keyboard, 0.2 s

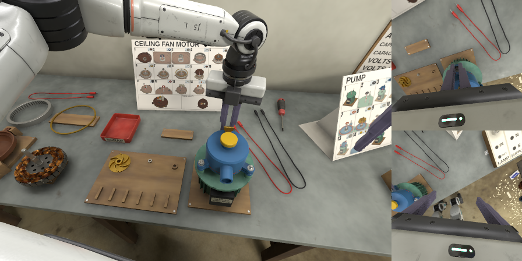R 351 252 147, 0 100 0, 70 0 -71, 128. L 92 378 351, 0 100 0, 96 0 -28, 12. Base. Head 15 48. Camera 559, 0 74 67, 100 0 0

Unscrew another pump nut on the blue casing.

L> a4 q24 x12
